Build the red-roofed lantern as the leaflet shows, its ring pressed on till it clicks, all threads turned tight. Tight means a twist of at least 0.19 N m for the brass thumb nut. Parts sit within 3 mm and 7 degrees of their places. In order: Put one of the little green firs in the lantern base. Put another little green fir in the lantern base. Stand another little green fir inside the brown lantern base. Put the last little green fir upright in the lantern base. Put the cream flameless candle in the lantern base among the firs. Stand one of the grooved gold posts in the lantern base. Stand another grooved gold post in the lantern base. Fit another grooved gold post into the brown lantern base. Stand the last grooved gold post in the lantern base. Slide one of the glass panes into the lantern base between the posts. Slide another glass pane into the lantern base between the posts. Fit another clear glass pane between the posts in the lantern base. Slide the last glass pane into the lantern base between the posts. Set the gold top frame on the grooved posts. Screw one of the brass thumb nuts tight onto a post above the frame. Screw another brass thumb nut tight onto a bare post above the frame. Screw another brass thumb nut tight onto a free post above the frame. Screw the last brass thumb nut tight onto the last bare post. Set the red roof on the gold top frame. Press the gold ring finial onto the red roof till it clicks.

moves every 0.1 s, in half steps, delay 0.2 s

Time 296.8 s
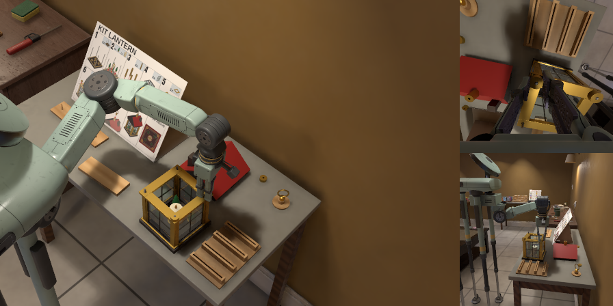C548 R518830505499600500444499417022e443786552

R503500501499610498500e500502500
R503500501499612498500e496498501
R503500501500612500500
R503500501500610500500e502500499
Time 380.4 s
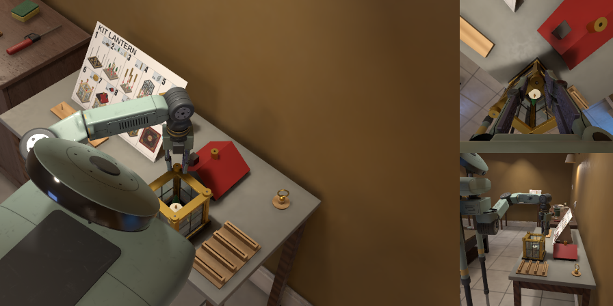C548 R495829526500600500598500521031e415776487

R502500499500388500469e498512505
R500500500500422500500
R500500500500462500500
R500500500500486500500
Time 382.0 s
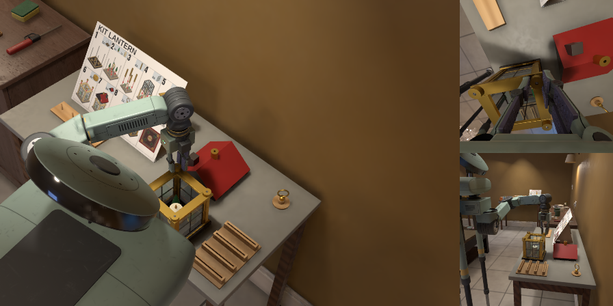C548 R495829526500600500588500547022e414784491

R500500500500610500500e500500500
R500500500500610500500e501492497
R500500500500610500500e502496499
R500500500500612500500e501502502
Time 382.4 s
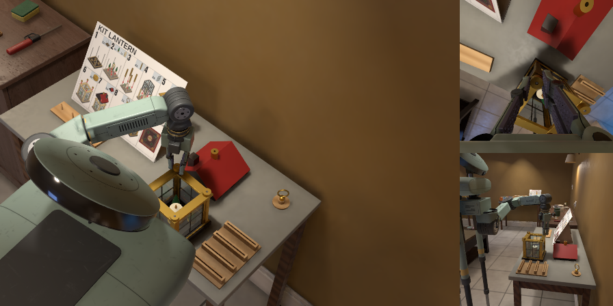C548 R496830526500600500596500471022e414785491

R500500500500614500500e500500500
R500500500500612500500
R500500500500610500500e499498498
R500500500500610500500e500500500
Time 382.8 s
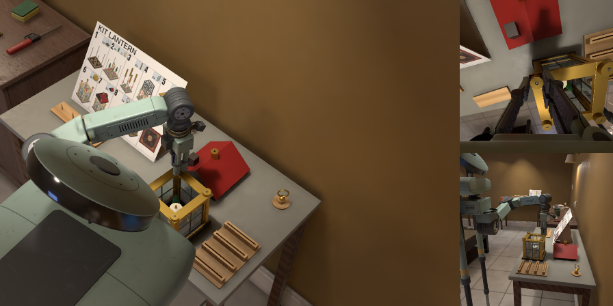C548 R496830526500600500547500412022e414785491

R500500500500614500500e501492497
R500500500500612500500e500502500
R500500500500612500500e501504502
R500500500500612500500e500500500
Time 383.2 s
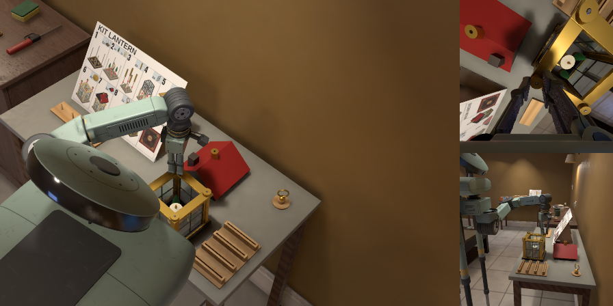C548 R496830526500600500471500404022e414785491

R500500500500610500500
R500500500500610500500e499498498
R500500500500612500500e500500500
R500500500500612500500e498488494
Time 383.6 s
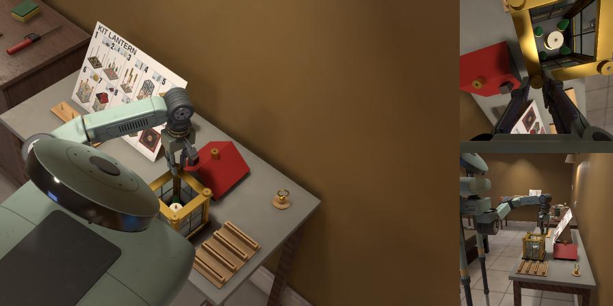C548 R496830526500600500412500453022e414786491

R500500500500610500500e498502501
R500500500500610500500
R500500500500604500500
R500500500500570500500
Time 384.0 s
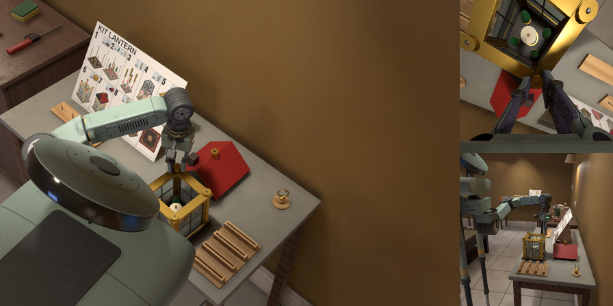C548 R496830526500600500404500530022e414785491

hold
hold
hold
R500500500500486500510
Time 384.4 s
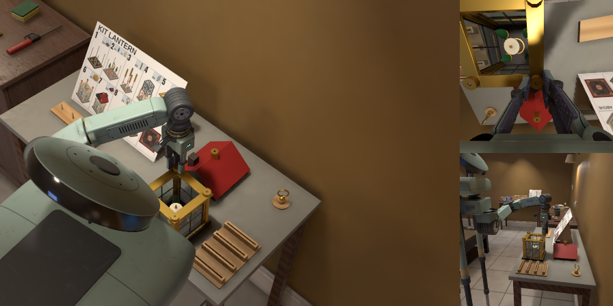C548 R496830526500600500430500572022e414791493

R501500502500468500509
R501500502500434500500e497468486
R500500500500404500500
R500500500502386499500
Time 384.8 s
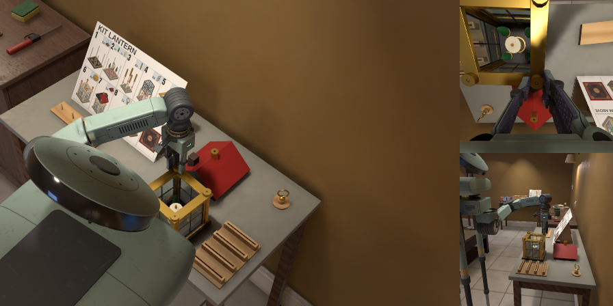C548 R496830526500600500423500564026e414790493

R500500500502386499500
R500500500500382500500
R500500500499384498500e501472487
R499500503499384498500e499486492
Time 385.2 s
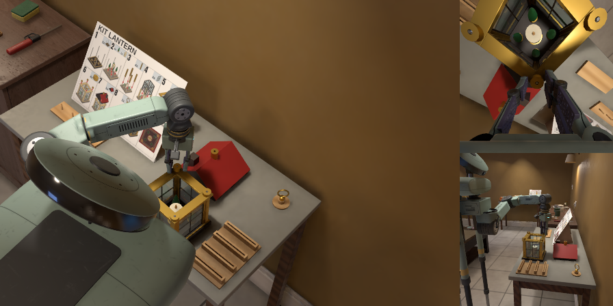C548 R496830526500600501400500496031e414781489

R498500501500382500500e499498498
R500500500500382500500e502496499
R500500500500384500500e500500500
R498500501500382500500e499496498
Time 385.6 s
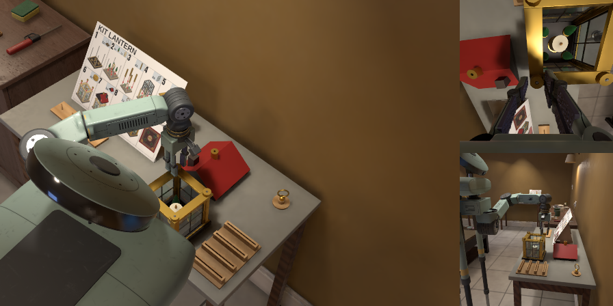C548 R496830526500600500435500424031e414777487

R500500500500382500500e498502501
R500500500500382500500e502496499
R500500500500382500500e500500500
R498500501500382500500e499498498
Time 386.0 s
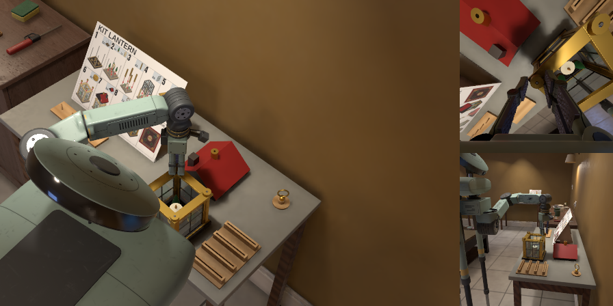C548 R496830526500600500511500401031e415776487

R499500498500384500500e500510504
R499500498500382500500e499498498
R500500500500384500500e501504502
R500498500500382500500e501492497
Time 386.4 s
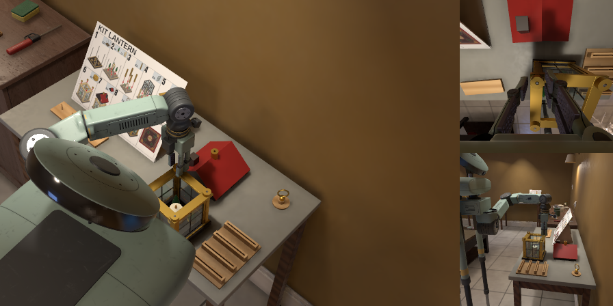C548 R495830526500600500581500441031e415777487

R502500499500382500500e501504504
R499500498500384500500e501494497
R499500498500384500500e500504500
R500500500500384500500e500492496
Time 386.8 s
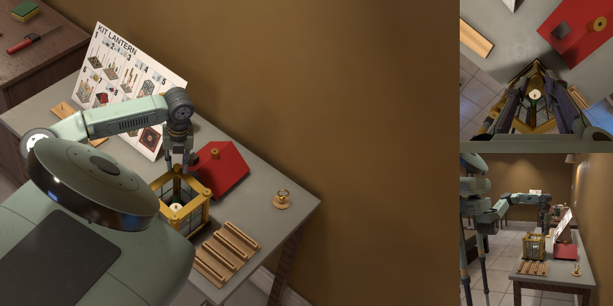C548 R496830526500600500598500519031e415776487

R502500499500392500469e500508504
R500500500500424500500
R500500500500458500500e499506503
hold
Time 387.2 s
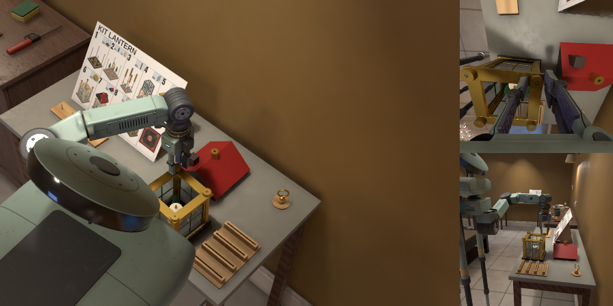C548 R496830526500600500554500584031e414776487

hold
hold
hold
hold
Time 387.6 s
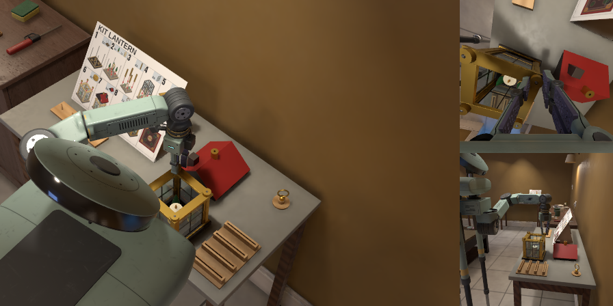C548 R496830526500600500538500593023e414777487

R497500499500544500500
R497500499500588500500
R497500499500612500500
R498500501500614500500
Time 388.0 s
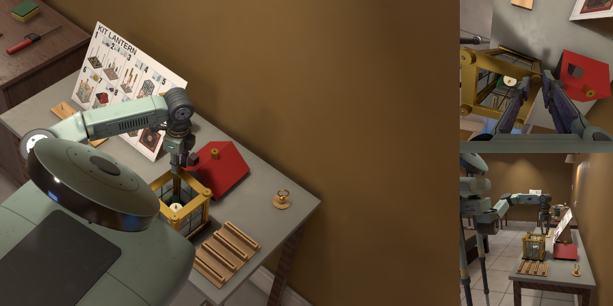C548 R496830526500600500546500589022e414778488

R498500501500612500500e501518508
R498500501500612500500
R498500501501614502500e500500500
R498500501501612502500e500498500
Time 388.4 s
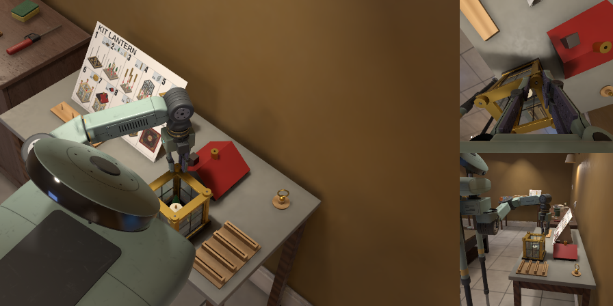C548 R496830526500600500595500530022e414785491

R498500501500612500500e500500500
R499500503501610502500e500498500
R501500502501610502500e502494499
R501500502500612500500e500488496
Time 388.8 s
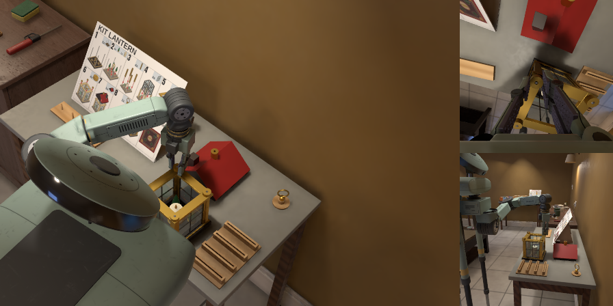C548 R496830526500600500588500453022e414786491

R501500502500612500500
R501500502500614500500e499496498
R501500502500612500500
R501500502500612500500e499496498
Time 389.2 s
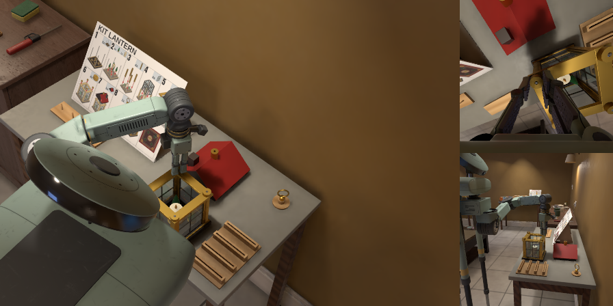C548 R496830526500600500529500404022e414785491

R503500501500610500500e500498500
R502500499500610500500e500500500
R502500499500610500500e499498498
R502500499500610500500
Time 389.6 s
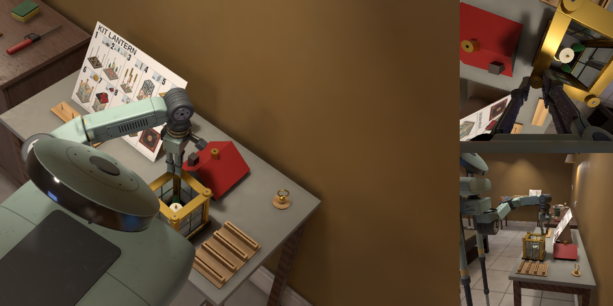C548 R496830526500600500452500412022e414785491

R502500499500612500500e499496498
R502500499500614500500e500498500
R502500499500610500500e499494498
R501500497500610500500e498504501
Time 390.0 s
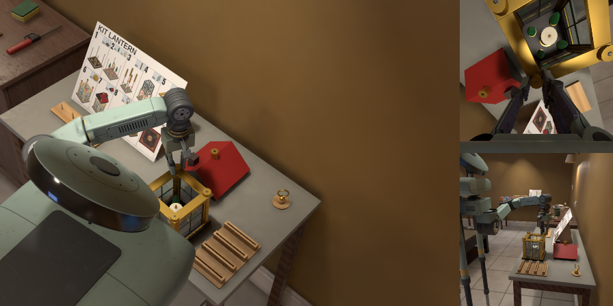C548 R496830526500600500404500472022e414786491

R501500497500610500500
R501500497500606500500
R501500497500570500500
hold
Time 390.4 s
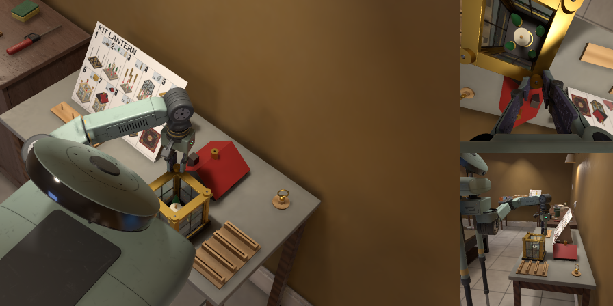C548 R496830526500600500412500547022e414787492

R499500498500506500500
hold
hold
R501500497500484500510e498488494
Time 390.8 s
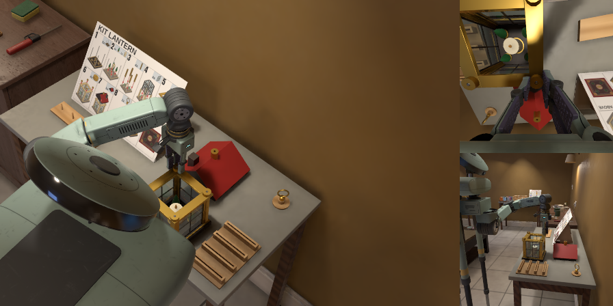C548 R496830526500600500431500572022e414791493

R501500497500466500509
R501500497500432500500
R499500498500402500500
R500500500500384500500
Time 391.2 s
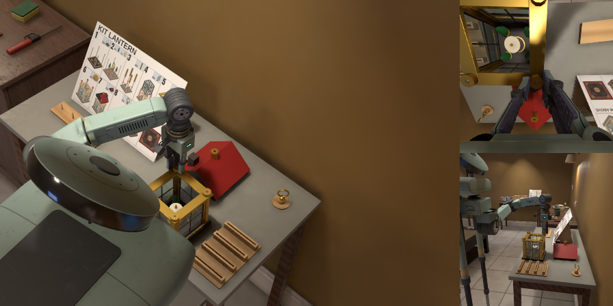C548 R496830526500600500424500565022e414789492

R500500500500382500500e501452480
R500500500500382500500
R500500500499384498500e501470485
R498500501499384498500e499486492
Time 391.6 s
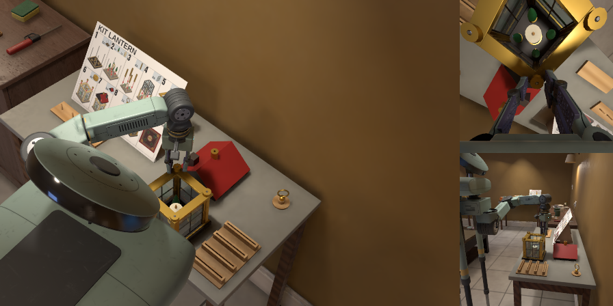C548 R496830526500600500400500497031e414781489

R499500503500382500500e499498498
R500498500500384500500e502496499
R500500500500382500500e500502500
R498500501500384500500e499496498
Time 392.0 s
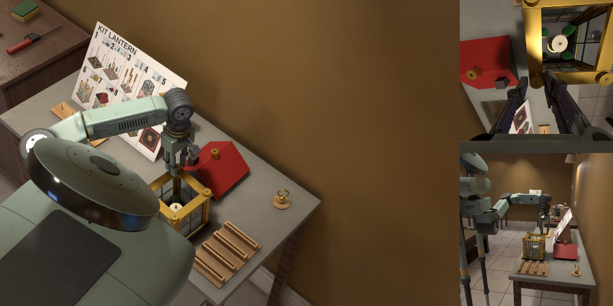C548 R496830526500600500434500425031e414776487

R500500500500384500500e501500502
R500500500500384500500e500498500
R500500500500384500500e500510504
R498500501500384500500e502498499
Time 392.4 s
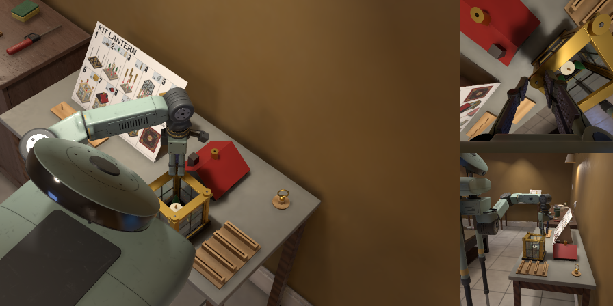C548 R496830526500600500512500401031e414776487

R500500500500384500500e501504502
R499500498501384502500e501492497
R499500498500382500500e501504502
R499500498500382500500e500492496
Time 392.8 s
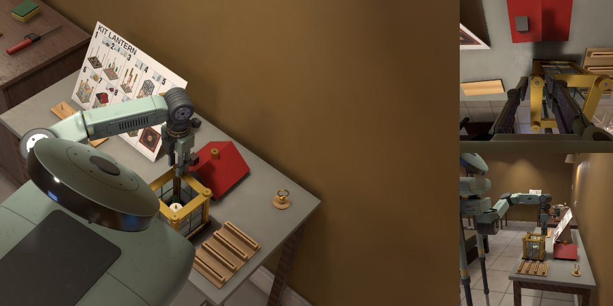C548 R495830526500600500580500440031e414776487

R500500500500384500500e498504501
R500500500500384500500e501494497
R502500499500384500500e499504503
R499500498500384500500e500500500
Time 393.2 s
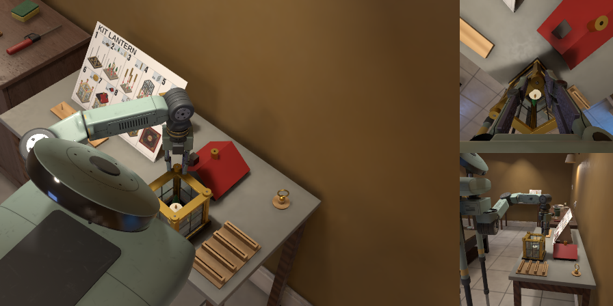C548 R495830526499600500598501519031e414776487

R502500499500388500469e500510504
R500500500500424500500
R500500500500460500500
R498500501500486500500
